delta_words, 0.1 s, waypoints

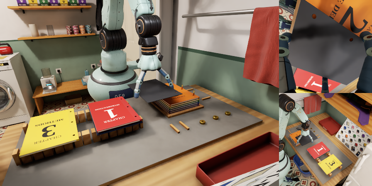R 34 267 656, 1 100 1, 41 1 -91, 142, tips 0 -88 142, 80 45 140, -81 45 139. Base. Camera 363, -2 40 92, 100 4 0

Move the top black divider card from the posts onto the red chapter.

R left 65 near 45 tipleft 1t500504501i488497505m511496506 B499500500
